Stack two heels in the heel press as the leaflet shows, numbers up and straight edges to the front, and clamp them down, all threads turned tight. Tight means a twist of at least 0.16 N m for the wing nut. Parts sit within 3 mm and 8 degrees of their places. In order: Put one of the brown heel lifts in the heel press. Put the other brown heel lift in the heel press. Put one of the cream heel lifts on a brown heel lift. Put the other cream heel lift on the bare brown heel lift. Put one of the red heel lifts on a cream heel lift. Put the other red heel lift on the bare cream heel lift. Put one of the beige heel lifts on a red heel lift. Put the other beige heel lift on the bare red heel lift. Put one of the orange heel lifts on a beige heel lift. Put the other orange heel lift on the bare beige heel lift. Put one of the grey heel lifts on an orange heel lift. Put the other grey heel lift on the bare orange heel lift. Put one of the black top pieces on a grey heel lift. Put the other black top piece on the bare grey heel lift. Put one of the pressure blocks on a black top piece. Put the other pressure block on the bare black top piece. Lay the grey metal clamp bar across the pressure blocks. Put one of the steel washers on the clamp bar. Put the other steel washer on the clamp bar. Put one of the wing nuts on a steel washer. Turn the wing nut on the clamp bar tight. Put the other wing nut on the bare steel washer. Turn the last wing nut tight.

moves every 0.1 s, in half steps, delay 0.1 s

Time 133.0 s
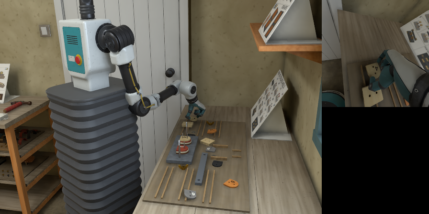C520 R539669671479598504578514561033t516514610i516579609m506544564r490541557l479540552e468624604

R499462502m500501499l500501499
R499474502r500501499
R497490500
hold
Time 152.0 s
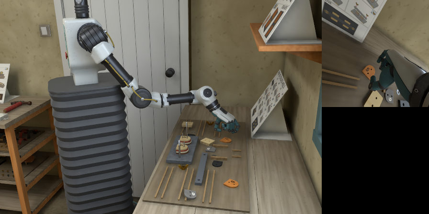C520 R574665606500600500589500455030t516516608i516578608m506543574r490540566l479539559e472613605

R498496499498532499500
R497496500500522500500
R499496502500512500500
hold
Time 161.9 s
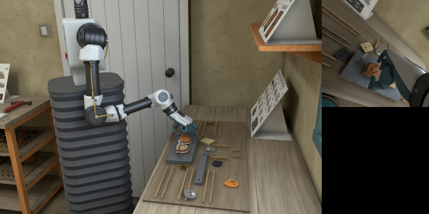C520 R523662594500600500597500476030t516516607i516578608m506543573r490541563l478540556e421627585

R505464493498502499500l501499503
R514466473498506499500r500500502
R523472450500510500500r500500501
R537476423500514500500
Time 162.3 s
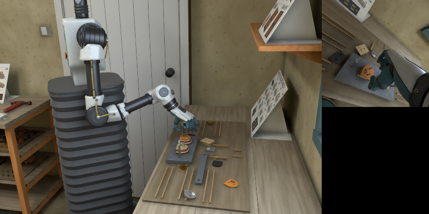C520 R525656590500600500596500473030t516516607i516578608m506543574r490540566l479539559e424626582

R544480406500516500500
R549486395500518500500
R551488389500520500500
R551490389500520500500
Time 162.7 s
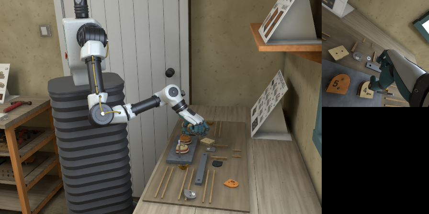C520 R535653566500600500591500460030t516516607i516578608m506543574r490540566l479539559e436615552

R551492389500520500500
R551498389498520499500
R553502386498520499500
R552506387498520499500
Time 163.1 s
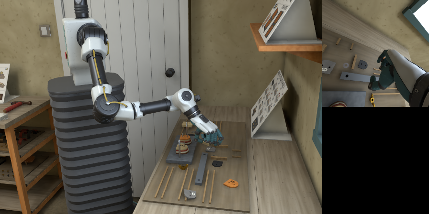C520 R547653542500600501585501447030t516516607i516578608m506543574r490540566l479539559e445604540

R551512389498520499500
R548520397498520499500
R544526406498518499500
R536532425498514499500
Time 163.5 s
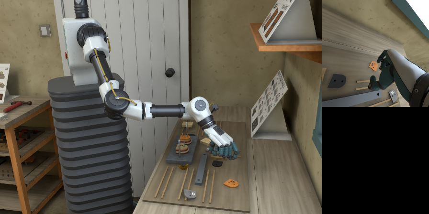C520 R556656521500600501577501436030t516516607i516578608m506543574r490540566l479539559e454601541

R526536442498510499500
R515536469497506500500
R506530487
R500516500
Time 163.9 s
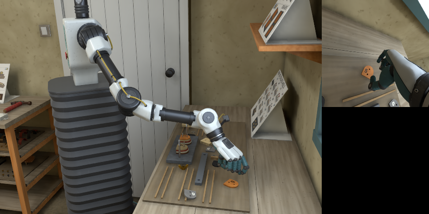C520 R561663510500600501572501431030t516516607i516578608m506543574r490540566l479539559e465601549

R499504502
R498498503
hold
hold
hold
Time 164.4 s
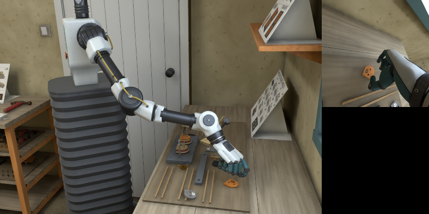C520 R561665510500600500573500431030t516516607i516578608m506543574r490540566l479539559e467602551

R496496502
hold
R496494502
hold
hold
